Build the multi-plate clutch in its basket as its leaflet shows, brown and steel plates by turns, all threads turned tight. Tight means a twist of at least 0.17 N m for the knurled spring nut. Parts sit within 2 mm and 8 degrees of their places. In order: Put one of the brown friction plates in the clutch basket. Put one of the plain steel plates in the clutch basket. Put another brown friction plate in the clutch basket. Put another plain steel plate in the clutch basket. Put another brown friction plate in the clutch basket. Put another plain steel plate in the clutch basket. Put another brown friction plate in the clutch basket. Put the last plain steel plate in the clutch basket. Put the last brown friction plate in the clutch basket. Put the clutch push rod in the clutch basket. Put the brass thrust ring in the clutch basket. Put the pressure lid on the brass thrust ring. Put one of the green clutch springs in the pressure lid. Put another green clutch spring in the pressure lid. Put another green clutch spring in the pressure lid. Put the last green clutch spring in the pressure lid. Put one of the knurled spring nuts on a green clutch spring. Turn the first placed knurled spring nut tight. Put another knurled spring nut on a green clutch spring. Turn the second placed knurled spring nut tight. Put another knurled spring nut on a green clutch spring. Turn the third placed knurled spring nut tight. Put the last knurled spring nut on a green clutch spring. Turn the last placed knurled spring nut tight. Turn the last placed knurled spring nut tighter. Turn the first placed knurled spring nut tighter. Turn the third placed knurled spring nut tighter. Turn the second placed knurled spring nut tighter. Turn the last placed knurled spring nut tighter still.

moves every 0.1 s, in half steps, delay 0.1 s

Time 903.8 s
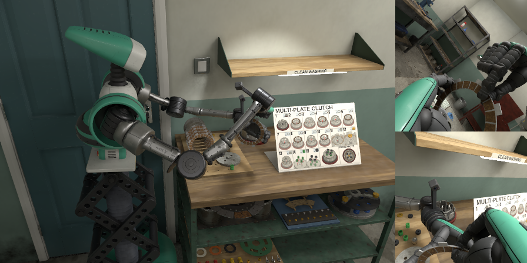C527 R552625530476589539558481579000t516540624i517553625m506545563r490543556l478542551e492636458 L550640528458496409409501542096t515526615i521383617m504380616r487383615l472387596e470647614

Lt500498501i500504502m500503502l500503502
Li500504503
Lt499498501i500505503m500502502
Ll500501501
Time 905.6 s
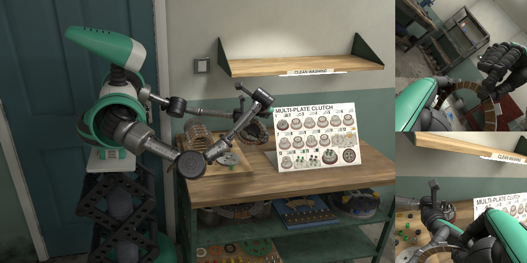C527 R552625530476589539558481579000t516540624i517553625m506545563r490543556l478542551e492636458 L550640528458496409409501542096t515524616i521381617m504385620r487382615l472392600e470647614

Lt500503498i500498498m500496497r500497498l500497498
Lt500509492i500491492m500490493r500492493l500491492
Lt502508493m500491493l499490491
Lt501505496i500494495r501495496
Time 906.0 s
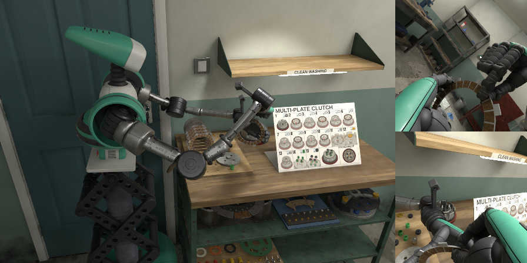C527 R552625530476589539558481579000t516540624i517553625m506545563r490543556l478542551e492636458 L550640528458496409409501542096t514527614i521380615m504381617r487379613l472389597e470647614

Lt501501498i500499499
Ll499496496
hold
hold
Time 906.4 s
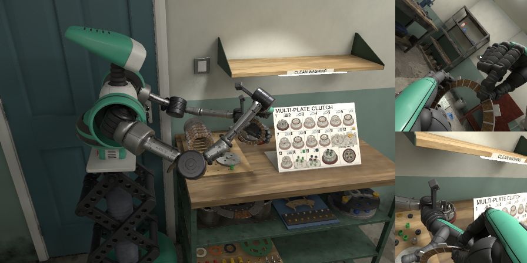C527 R552625530476589539558481579000t516540624i517553625m506545563r490543556l478542551e492636458 L550640528458496409409501542096t515535607i521373609m504373611r488372607l471379588e470647614

L501500502t500500501
L505500512
L511500528
L515500535
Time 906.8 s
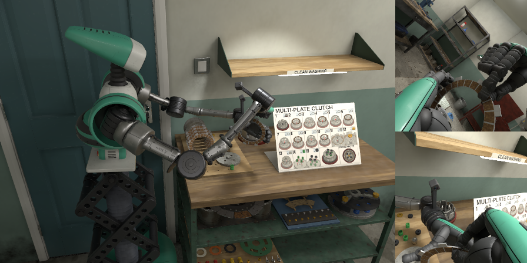C527 R552625530476589539558481579000t516540624i517553625m506545563r490543556l478542551e492636458 L550640529458496409409501542096t515534608i521373609m504373611r488372607l470378587e470647614

L514500531t500499501
L509500519
L504500509
hold
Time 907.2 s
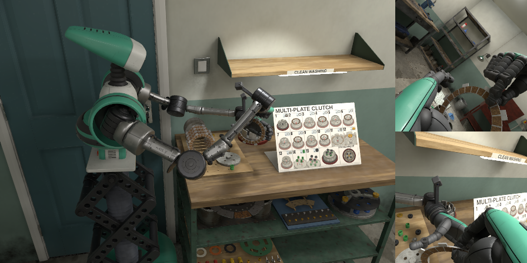C527 R552625530476589539558481579000t516540624i517553625m506545563r490543556l478542551e492636458 L553640535458496409409501542096t515534609i521373609m504373611r488372607l470378587e471645615

hold
hold
L496498493500498500500
L492496483501496498500
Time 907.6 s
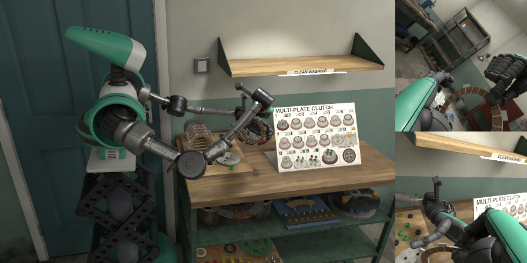C527 R552625530476589539558481579000t516540624i517553625m506545563r490543556l478542551e492636458 L553640536458496409409501542096t515534609i521373609m504373611r488372607l470378587e471645615

L489498474
L485498471
L487500473
L491500481e499500504
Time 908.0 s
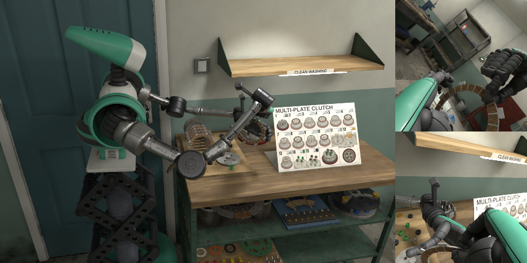C527 R552625530476589539558481579000t516540624i517553625m506545563r490543556l478542551e492636458 L551640531460497409409502540096t515534609i521373609m504373611r488372607l470378587e470647615

L494500490
hold
hold
Lt500497503i500502502m500502502r500503502l501503503
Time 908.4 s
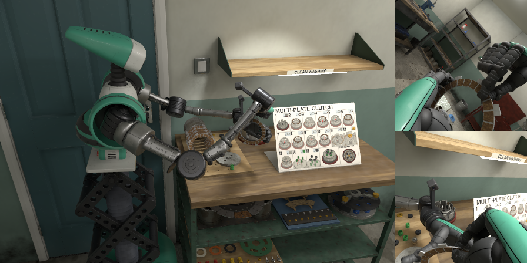C527 R552625530476589539558481579000t515540624i517553625m506545563r490543556l478542551e492636458 L550640529460497409408502540096t515534609i521373609m504373611r488372607l470378587e470647616

Lt500491507i500508507m500508507r500508507l502508508
Lt500488508i500511509m500511509r500512509l501512510
Lt500492506i500513509m500512509l500505505
Lt500503498i500500499m500498498r500501501l500499499
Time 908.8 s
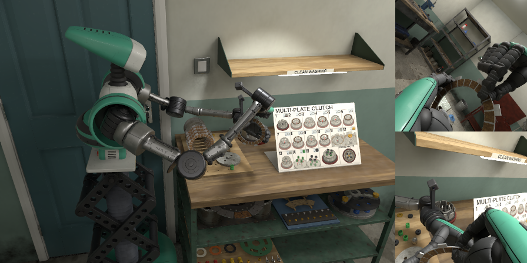C527 R552625530476589539558481579000t516540624i517553625m506545563r490543556l478542551e492636458 L550640529460497409408501540096t515527615i521379615m504380617r487379613l472387596e470647616

Lt500503497i500499497m500495495r501500500
Lt500501498i500497497
Lt500495502i500503502m500502501r500503501l499501500
hold
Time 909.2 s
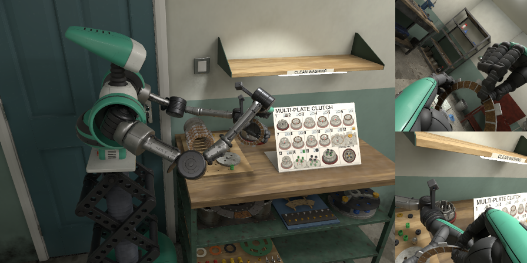C527 R552625530476589539558481579000t516540624i517553625m506545563r490543556l478542551e492636458 L550640529460497409409501540096t515528613i521381615m504379616r487381615l473388597e470647615

Lr500502501
Lt500497501i500502501m500502501l499499499
Lt500497502i500503502m500502502
Lm500502502r501502501l500499499
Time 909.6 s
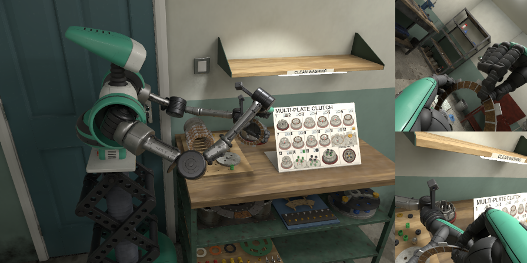C527 R552625530476589539558481579000t516540624i517553625m506545563r490543556l478542551e492636458 L550640529460497409408502540096t515523616i521384617m504383618r487382615l472392600e470647615

Li500504502m500502501r501503501
Lt499498501i500505502m500503501l499499499
hold
hold
Lt500498500
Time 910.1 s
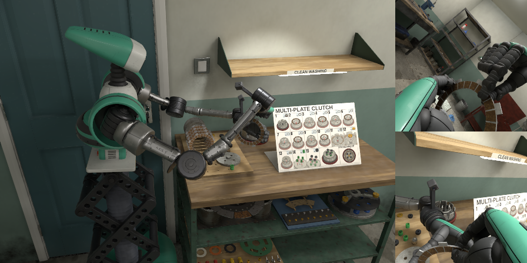C527 R552625530476589539558481579000t516540624i517553625m506545563r490543556l478542551e492636458 L550640529460497409408502540096t515522618i521385618m504387620r487383615l472395602e470647615

hold
hold
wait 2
Lt500499501i499506503r500503501
Lt500498501
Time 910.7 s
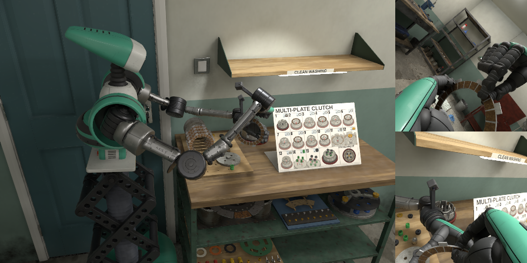C527 R552625530476589539558481579000t516540624i517553625m506545563r490543556l478542551e492636458 L550640529460497409408502540096t515520617i521384618m504387620r487383615l472396602e470647615

hold
Lr501502501
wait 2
Lt498499501i500503501r501501501l500499499
Lt500501500i500501500r500501500l500500501
Lt498500499i500499499m500499499r500499499l500499499
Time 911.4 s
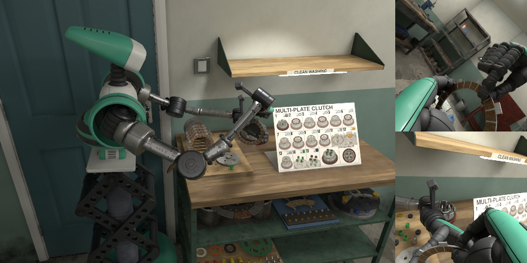C527 R552625530476589539558481579000t516540624i517553625m506545563r490543556l478542551e492636458 L550640529460497409408502540096t515521618i521384618m504387620r487383616l472396602e470647615

Lt502501499i500498499m500498498r500498498l500498499
Lt500502499i500498499m500497498r500498498l500497499
Lt499503498i500498498m500496498r500498498l500497498
Lt498509494i500492493m500491494r500492494l500491493
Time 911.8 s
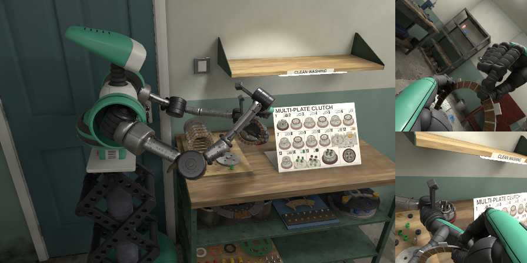C527 R552625530476589539558481579000t516540624i517553625m506545563r490543556l478542551e492636458 L550640529460497409408502540096t515523617i521382617m504385619r486380614l472394601e470647615

Lt500510491i500491493m500490493r501491493l499486488
Lt501506494i500494495m500492494r501494496l497485486
Li500498499r501499499
Lt501500501
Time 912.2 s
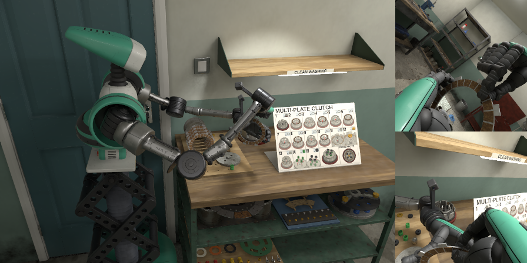C527 R552625530476589539558481579000t516540624i517553625m506545563r490543556l478542551e492636458 L550640529460497409408502540096t514534608i521373610m504374612r487372607l472383592e470647615

hold
hold
L499500502
L504500514
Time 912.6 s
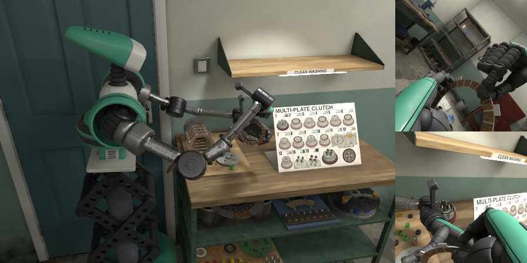C527 R552625530476589539558481579000t516540624i517553625m506545563r490543556l478542551e492636458 L550640529460497409408502540096t515534609i521373610m504373610r488372607l471380589e470647615

L511500528
L515500535
L512500530
L509498521
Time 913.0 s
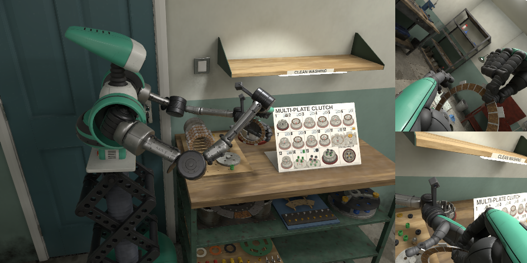C527 R552625530476589539558481579000t516540624i517553625m506545563r490543556l478542551e492636458 L552640533460497409408502540096t515534609i521373610m504373610r488372607l471380589e470646616

hold
hold
hold
L496498491501500498500
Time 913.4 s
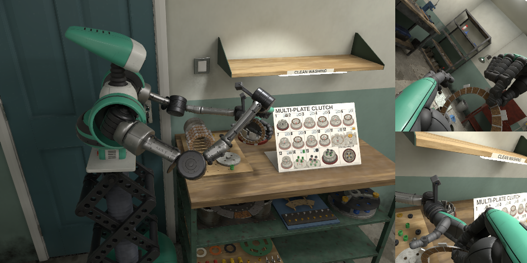C527 R552625530476589539558481579000t516540624i517553625m506545563r490543556l478542551e492636458 L553640536460497408408502540096t515534609i521373610m504373610r488372607l471380589e470646616

L495498482
L490498475
L486500469
L485500473
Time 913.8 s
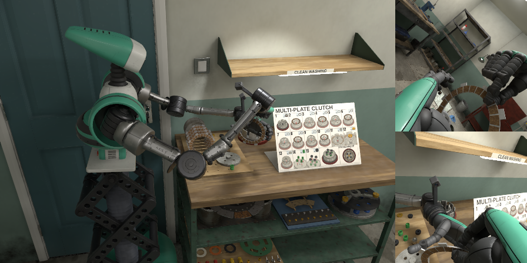C527 R552625530476589539558481579000t516540624i517553625m506545563r490543556l478542551e492636458 L552640533460497408408502540096t515534609i521373610m504373610r488372607l471380589e470646616

L489500480
hold
L499500498
hold
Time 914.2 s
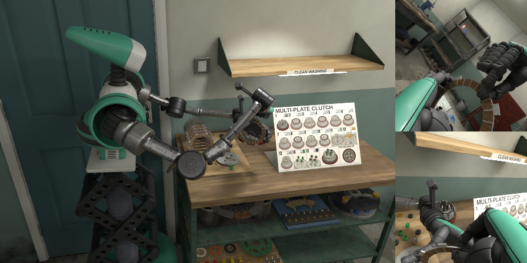C527 R552625530476589539558481579000t516540624i517553625m506545563r490543556l478542551e492636458 L550640529460497409408502540096t515534609i521373610m504373610r488372607l471380589e469648615

hold
Lt500493505i500507505m500505504r500505505l501506506
Lt500489508i500513509m500510508r500511509l501511510
Lt500488508i500513509m500511509r500513509l501506506
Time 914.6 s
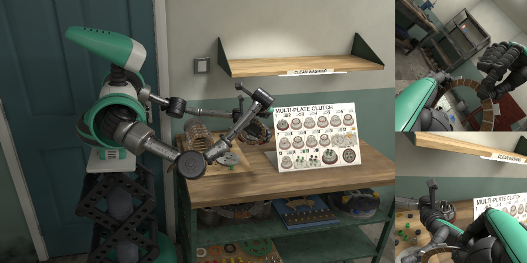C527 R552625530476589539558481579000t516540624i517553625m506545563r490543556l478542551e492636458 L550640529460497409408502540096t515533610i521375611m504374611r488374609l471381591e469648615

Lt500501501i500498499m500511508r500500499l501505504
Lt500504497i500499499m500497497r500502500l500498498
Lt500502498i500501499r501500500
Lt500495502i500506504m500498498r501500500l500499500
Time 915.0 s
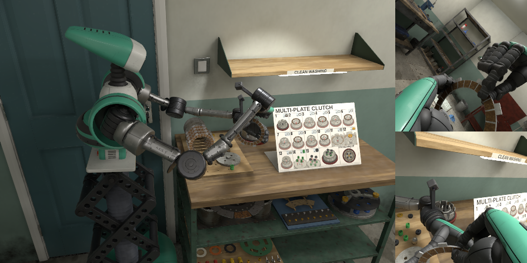C527 R552625530476589539558481579000t516540624i517553625m506545563r490543556l478542551e492636458 L550640529460497409409502540096t515528614i521380615m504385620r487380613l472390598e470648615

Li500505503r501501500l500501500
Lr500502501
Li500505502m500502501l500501501
Lt500497501m500502501l500501501
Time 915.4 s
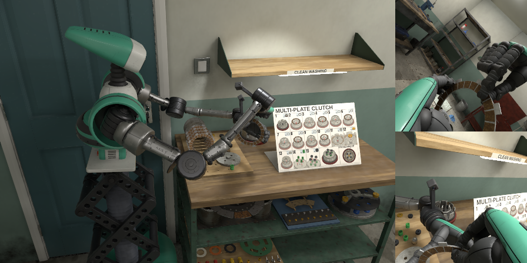C527 R552625530476589539558481579000t516540624i517553625m506545563r490543556l478542551e492636458 L550640529460497409408502540096t515525616i521384618m504383618r487381614l472391598e470648615

Li500505502r500502501l500502502
Li500505503
Lm500501501
Lr501502501
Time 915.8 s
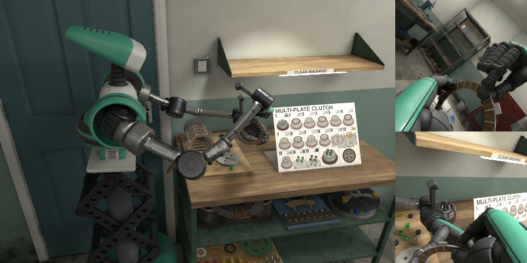C527 R552625530476589539558481579000t516540624i517553625m506545563r490543556l478542551e492636458 L550640529460497409408502540096t516522617i521384618m504385619r487382615l472392600e470648615

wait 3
Lt498500500r500503501
Rt501510497i502487495 L498498499501500498500
hold
hold
Lt499498501r501502501
Li500506502
Lt499498501r501503501
